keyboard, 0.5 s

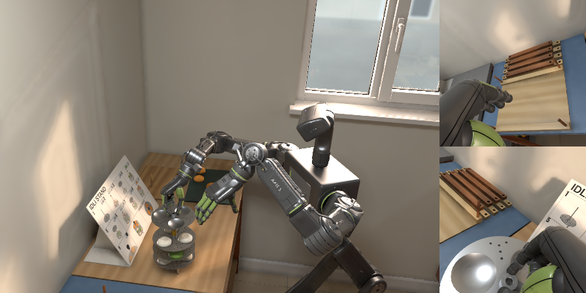R -145 957 1337, 10 92 -37, -96 -1 -29, 7, tips 16 32 124, 15 63 125, 7 45 63, -10 43 56, -22 42 51. L 16 772 1078, 0 100 0, 94 0 33, 96, tips 15 12 123, 21 -106 124, 4 -106 125, -13 -107 122, -28 -104 102. Base. Camera 1194, 1 45 89, 100 -3 0

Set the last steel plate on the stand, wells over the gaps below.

R> f6 x7
